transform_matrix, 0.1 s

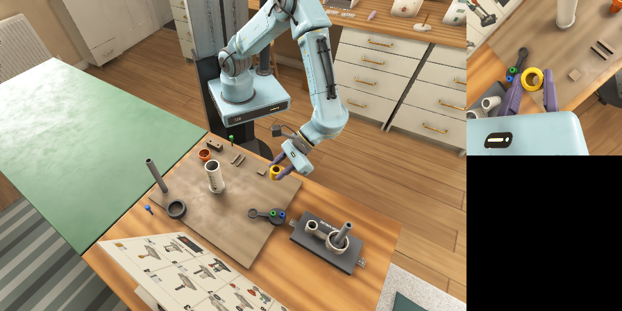R 597 -66 126, 2 -77 -63, -100 -3 0, 33. Camera 978 -270 701, -62 14 -77, 31 95 -8
matrix: 0.019 -1.000 0.024 0.597 -0.632 -0.031 -0.774 -0.066 0.775 0.000 -0.633 0.126; gripper: 0.033

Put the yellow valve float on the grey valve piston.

matrix: 0.115 -0.982 0.148 0.643 -0.621 -0.187 -0.761 -0.046 0.776 -0.004 -0.631 0.147; gripper: 0.000
